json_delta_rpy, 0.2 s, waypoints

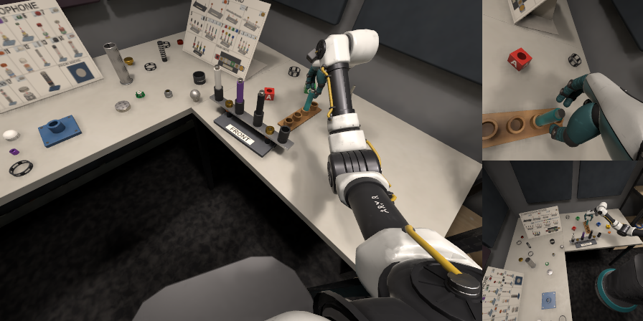R 629 -478 115, 0 -1 -100, 98 -20 0, 38, tips 15 20 124, 24 73 125, 6 73 125, -10 40 66, -22 39 60. Base. Head -18 48. Camera 121 -29 542, 55 -20 -81, -31 -95 3

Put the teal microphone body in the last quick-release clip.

{"arm": {"position": {"x": -0.1, "y": 0.3, "z": -18.2}, "thumb": {"thumb_x": 0.2, "thumb_y": -0.6, "thumb_z": 0.4}, "index": {"index_x": 0.0, "index_y": -0.2, "index_z": 0.0}, "ring": {"ring_x": 0.0, "ring_y": 0.0, "ring_z": 0.1}, "little": {"little_x": 0.7, "little_y": 0.7, "little_z": -0.7}}, "base": {"forward": -0.1, "left": 0.1, "turn_left": 0.0}}
